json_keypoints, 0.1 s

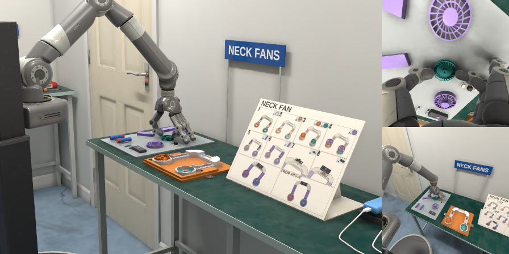R 543 -245 825, 0 0 -100, 20 -98 0, 45, tips 0 -37 160, 30 107 171, 0 32 160, -30 109 170. Camera -985 -1645 1378, 75 62 -24, 64 -77 1
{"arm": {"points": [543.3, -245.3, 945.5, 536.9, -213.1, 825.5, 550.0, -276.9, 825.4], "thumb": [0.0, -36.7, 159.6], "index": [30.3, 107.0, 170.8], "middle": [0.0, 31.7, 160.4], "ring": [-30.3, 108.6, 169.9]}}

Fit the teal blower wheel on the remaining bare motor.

{"arm": {"points": [543.4, -245.3, 955.0, 538.5, -220.4, 835.0, 548.7, -269.8, 834.9], "thumb": [0.0, -29.1, 156.3], "index": [30.3, 105.0, 171.6], "middle": [0.0, 20.0, 155.4], "ring": [-30.3, 108.8, 169.9]}}
